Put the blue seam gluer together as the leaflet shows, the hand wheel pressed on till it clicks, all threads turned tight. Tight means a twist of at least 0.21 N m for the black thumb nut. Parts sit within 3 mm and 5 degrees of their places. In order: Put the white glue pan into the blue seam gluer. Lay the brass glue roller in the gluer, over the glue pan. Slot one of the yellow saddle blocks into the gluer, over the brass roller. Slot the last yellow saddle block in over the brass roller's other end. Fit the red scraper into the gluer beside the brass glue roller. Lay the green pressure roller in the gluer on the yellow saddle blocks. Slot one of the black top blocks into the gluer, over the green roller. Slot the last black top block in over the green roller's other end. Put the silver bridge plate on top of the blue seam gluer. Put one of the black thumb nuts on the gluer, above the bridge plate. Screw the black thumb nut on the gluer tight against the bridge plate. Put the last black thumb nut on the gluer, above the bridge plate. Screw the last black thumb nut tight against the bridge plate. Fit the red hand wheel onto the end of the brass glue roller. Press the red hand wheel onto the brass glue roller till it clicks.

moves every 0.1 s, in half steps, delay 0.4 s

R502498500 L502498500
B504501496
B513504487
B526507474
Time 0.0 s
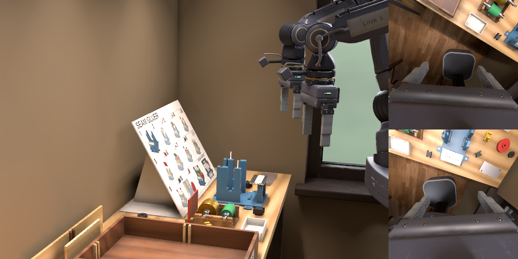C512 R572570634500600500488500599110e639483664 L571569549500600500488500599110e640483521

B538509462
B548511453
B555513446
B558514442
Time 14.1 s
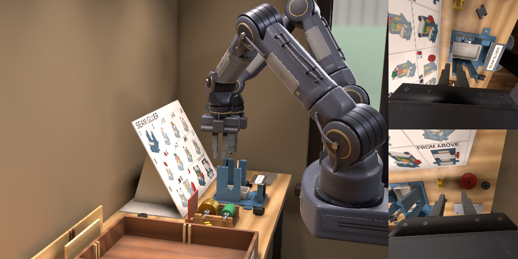C512 R535612680500600500527500596036e586494671 L521602636500600500598500479013e540505572

L510530424500438500500
L501534426500438500500
L489534427502436499500
L479536426500434500500
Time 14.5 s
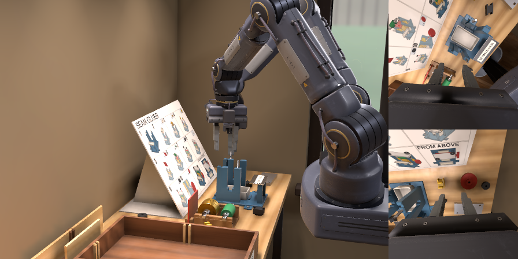C512 R535612680500600500527500596036e586494671 L525595622500600500598500519048e547494561

L469536429500436500500
L461536435500438500500
L458538437500440500500
L459542443500446500500
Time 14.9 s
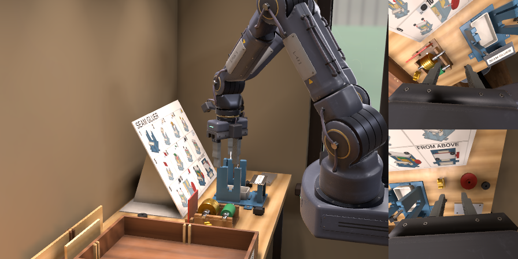C512 R535612680500600500527500596036e586494671 L524603605500600500578500563056e549490555

L470540458500460500500
L487534478500480500500
L497524492500492500500
L500510497
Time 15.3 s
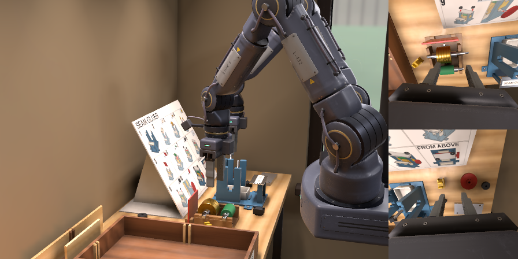C512 R535612680500600500527500596036e586494671 L515612591500600500540500591056e547491553

hold
hold
hold
L501510502
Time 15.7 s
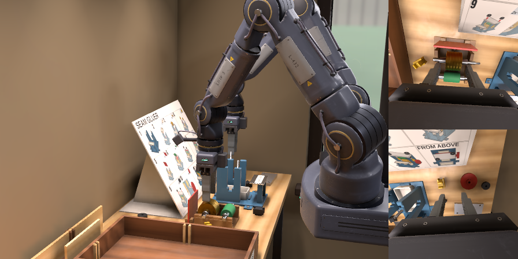C512 R534612680500600500527500596036e586494671 L512619587501600500526500596056e542495555

L501522502500502503500
L501526502
L503524500500502500500
L502514499
hold
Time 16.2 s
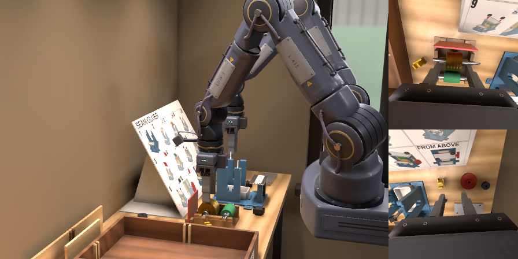C512 R535612680500600500527500596036e586494671 L512620587500600500527500596056e542496556

hold
L500498497500500500460
L500500497500500500460
L502500499500500500460
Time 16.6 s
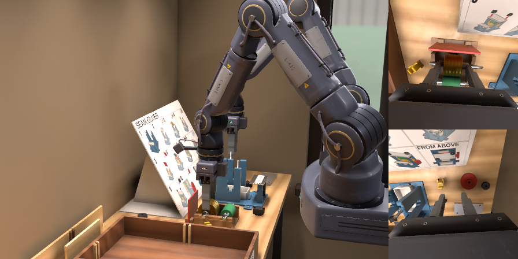C512 R534612680500600500527500596036e586494671 L512625588500600500528500596056e540498559

hold
L502498499500500500460
L502498499501500502490
L502498499501500502490
L502498499500500500490
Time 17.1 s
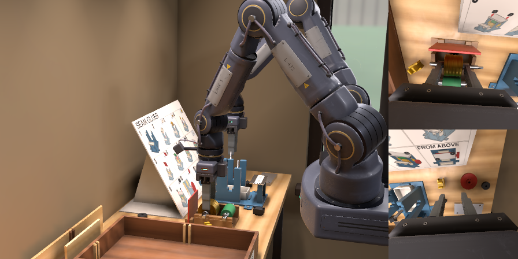C512 R535612680500600500527500596036e586494671 L512625588500600500528500596042e539498559

hold
hold
hold
hold
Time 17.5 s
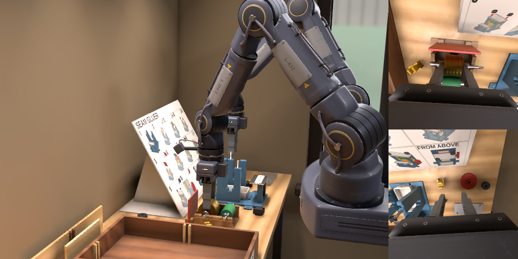C512 R535612680500600500527500596036e586494671 L512625588499600500528500596039e540498559

L500484497
L502466499
L502440503
L505416511
L514410530
L523416550
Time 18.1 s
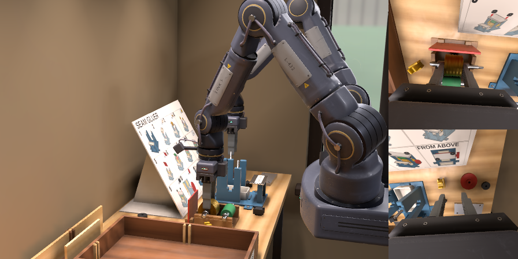C512 R534612680500600500527500596036e586494671 L512624588500600500528500596039e540498559

L529430565
L532442573
L536452578
L537458584
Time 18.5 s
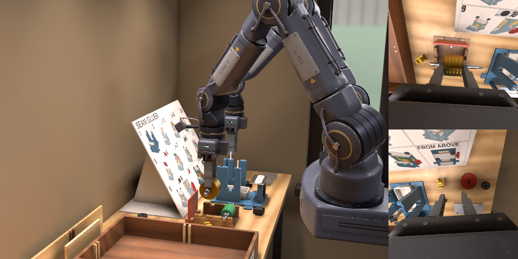C512 R535612680500600500527500596036e586494671 L513608591500600500528500596039e548490553

L538462588
L539468585
L539482585
L539498585
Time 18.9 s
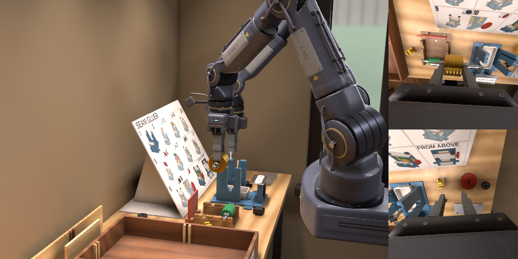C512 R535612680500600500527500596036e586494671 L520595607500600500528500596039e556488556

L531530568
L518556543
L509554520
L503536505
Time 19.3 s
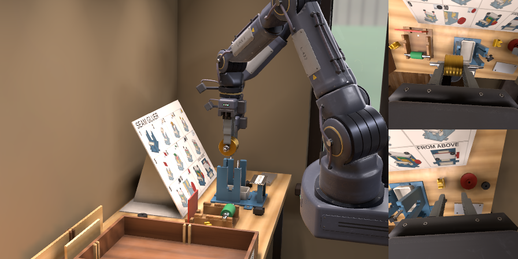C512 R535612680500600500527500596036e586494671 L528589626500600499528501596039e559490567

L500518497
hold
hold
hold
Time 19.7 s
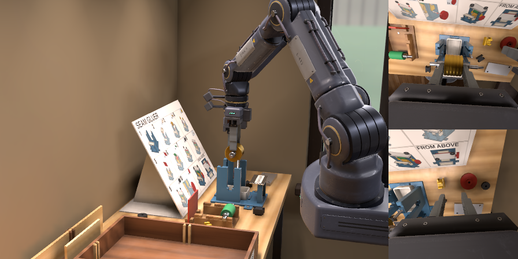C512 R534612680500600500527500596036e586494671 L533599638500600500528501596039e559496578

L502500496
L501504494498500501500
L499506496
L500506497
L500506497
